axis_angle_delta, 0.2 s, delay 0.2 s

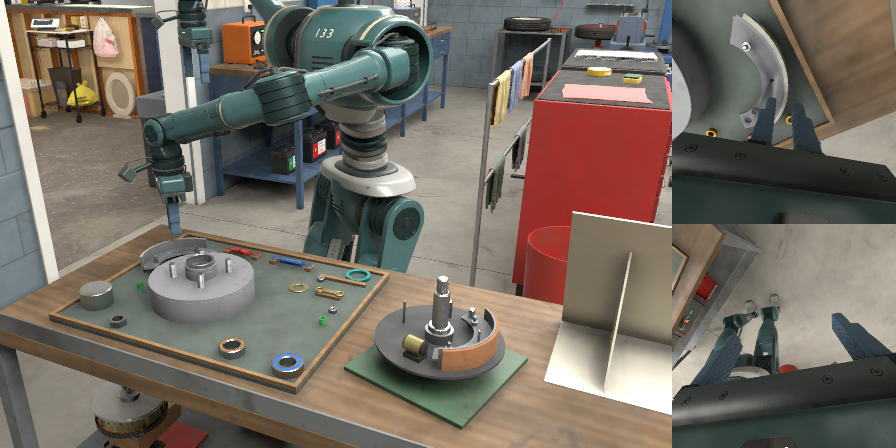R 302 -286 1188, 0 0 -100, 0 -100 0, 110. L 494 62 936, 0 0 -100, -16 -99 0, 21. Base. Camera 810 1270 1444, -47 -79 -39, -86 51 0

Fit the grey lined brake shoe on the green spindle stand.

right position: 0.0 0.0 0.0
left position: -0.3 0.0 -2.9; rotation: 0.51 -0.46 -0.72 0.8
